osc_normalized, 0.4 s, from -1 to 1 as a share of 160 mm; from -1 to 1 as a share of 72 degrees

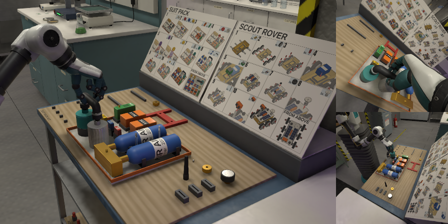R 477 -304 131, 1 -2 -100, 94 -34 1, 18, tips 15 31 124, 24 64 125, 6 64 125, -10 43 56, -22 41 51. Base. Camera -168 -1073 535, 73 54 -42, 60 -80 0

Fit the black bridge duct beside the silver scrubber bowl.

[-0.001, 0.015, -0.039, 0.004, -0.015, 0.007, 0.94, 0.000, 0.000, 0.000, 0.000, 0.000, 0.000, 0.000, 0.000, 0.000, 0.000, 0.000, 0.000, 0.000, 0.000, 0.000, 0.000, 0.000, 0.000]
